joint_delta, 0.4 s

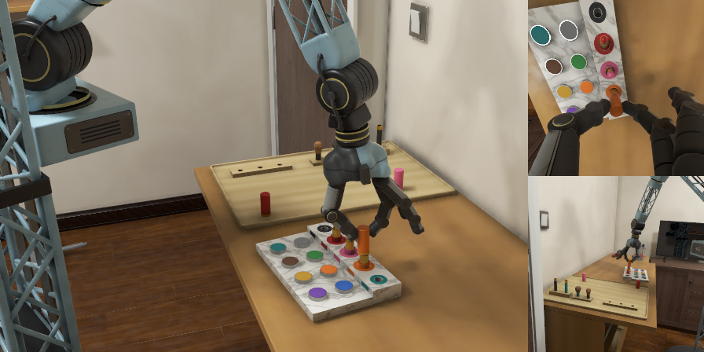R joints 52 40 -6 115 21 20 -46, 408 -510 113, 10 -6 -99, 86 -49 12, 15, tips 0 -20 175, 30 95 176, 0 18 177, -30 95 176. Torso joints 609. Camera -374 -1220 690, 56 72 -41, 78 -63 -4

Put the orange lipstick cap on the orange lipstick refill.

R507506509496504491495485t500528486i500500500m500456473r500500500
